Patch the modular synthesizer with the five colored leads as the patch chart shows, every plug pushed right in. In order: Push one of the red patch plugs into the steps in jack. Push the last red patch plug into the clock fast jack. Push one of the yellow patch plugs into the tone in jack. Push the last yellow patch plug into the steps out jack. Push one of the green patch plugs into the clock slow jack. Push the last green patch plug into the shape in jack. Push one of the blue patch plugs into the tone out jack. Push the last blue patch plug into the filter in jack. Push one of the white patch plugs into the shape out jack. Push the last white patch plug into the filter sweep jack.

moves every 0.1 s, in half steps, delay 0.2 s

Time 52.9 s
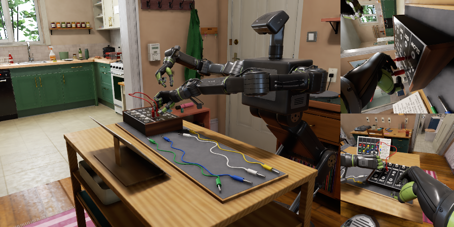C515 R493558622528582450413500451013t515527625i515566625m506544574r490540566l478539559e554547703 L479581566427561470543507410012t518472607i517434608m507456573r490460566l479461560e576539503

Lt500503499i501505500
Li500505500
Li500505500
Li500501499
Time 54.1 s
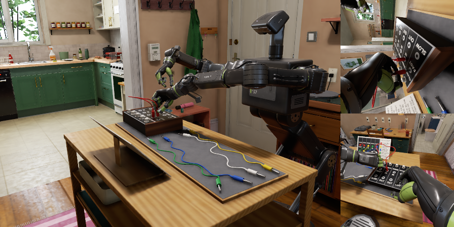C515 R493558622529582450413500450013t515527625i515566625m506544574r490540566l478539559e554547703 L479581565434570473544506410002t518467606i519444608m507456570r490460562l479461557e575533505

hold
Lm500500497r500499497l500500498
hold
hold
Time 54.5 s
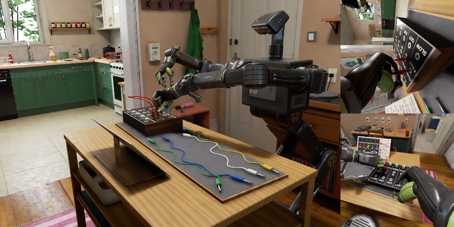C515 R493558622528582450413500450013t515527625i515566625m506544574r490540566l478539559e554547703 L479581565434571473544507410001t518466606i518443609m507456566r490460559l479460554e575534505

Lt501489495m500499498r499499499l500499499
hold
Lt501488494i503515491r499499499
L500502498t502483491i504519488r500499499l500499499
L500504498500500498500t502483490i504520487
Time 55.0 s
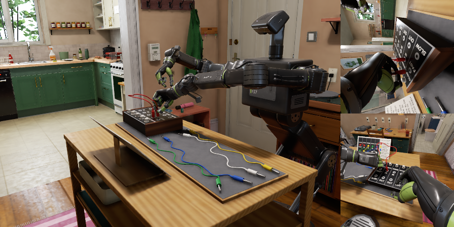C515 R493558622528582450413500450013t515527625i515566625m506544574r490540566l478539559e554547703 L479581565434571473544507410002t518466606i518443609m507455563r490458557l479459552e575534505

L500510498
L500518498i504520487
L500524498r500499500e496528500
L500530496e496536498
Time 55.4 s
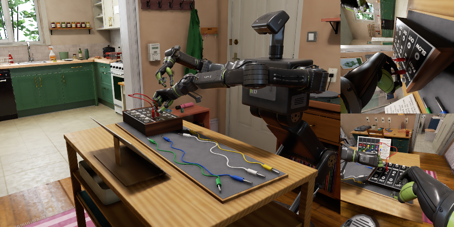C515 R493558622528582450413500450013t515527625i515566625m506544574r490540566l478539559e554547703 L479581565435571473544506410002t517466606i519444608m507455563r490458556l478458551e575534505

L498530494e496532500
L496536494
L494536494
L493534492
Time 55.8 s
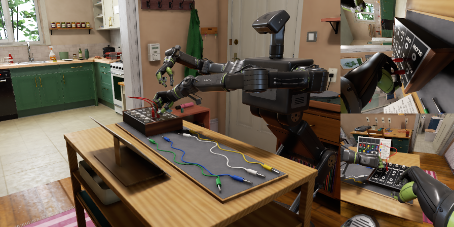C515 R493558622528582450413500451013t515527625i515566625m506544574r490540566l478539559e554547703 L479584566434571474544507410001t515466605i518443608m507455563r490457556l478458551e575539505

hold
hold
L495516492
L496506494
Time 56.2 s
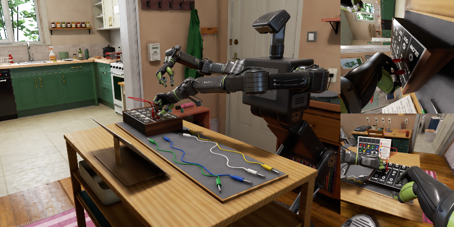C515 R493558623528582450413500451013t515527625i515566625m506544574r490540566l478539559e554547703 L479585566434571474543507410001t515466605i519444608m507455563r490457556l478458551e575539505

L498504494
hold
hold
hold
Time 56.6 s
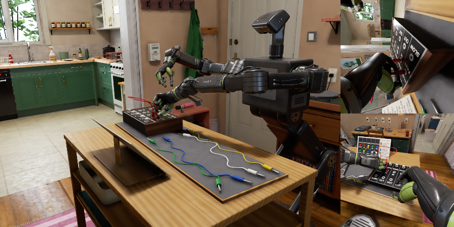C515 R493558623528582450413500451013t515527625i515566625m506544574r490540566l478539559e554547703 L479585566435571473544506410001t516466606i519444608m507455563r490457556l478458551e575539505

L496506494
L495508492
L493514492
L493522492
L491530493
L491538491e494530506
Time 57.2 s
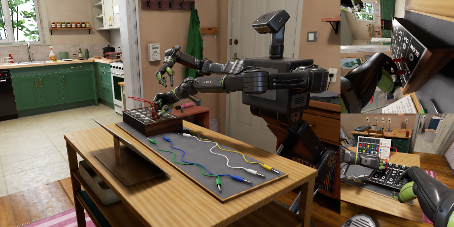C515 R493558622528582450413500450013t515527625i515566625m506544574r490540566l478539559e554547703 L479585566435571474544507410001t516466606i519444608m507455563r490457556l478458551e575539505

L491538491e496532504
L489534491e496530504
L491534491e498526504
L491532491
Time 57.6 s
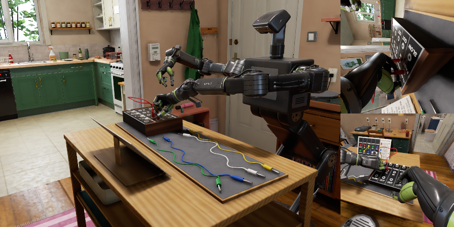C515 R494557623528582450413500451013t515527625i515566625m506544574r490540566l478539559e554547703 L479586566434570474543507410001t515466605i519444607m507455563r490457556l478458551e575542505

L493520492
L497508492
L497506492
hold
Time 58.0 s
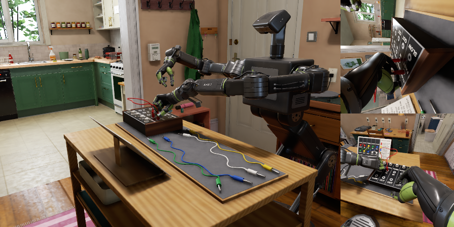C515 R493558623528582450413500451013t515527625i515566625m506544574r490540566l478539559e554547703 L479586566434571474543507410001t515466605i519444607m507455563r490457556l478458551e575543505

hold
hold
L500504496t504485492i504517490m500500501l500500501
L502500498t503493497i502506496m500501505r500500503l501502502
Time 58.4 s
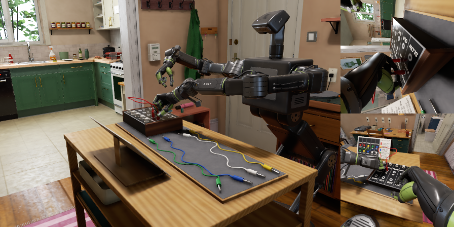C515 R493558623528582450413500451013t515527625i515566625m506544574r490540566l478539559e554547703 L479586566435571474543507410001t516466606i519444607m507455563r490457556l478458551e575543504

Lt502503500i500494500m499501509r500504506l501502504
Lt501506501i499490500m499499507r500504507l501502507
Lt500507502i498489501m500500506r500502507
L502500500t500506501i498493501m500500507r500500505
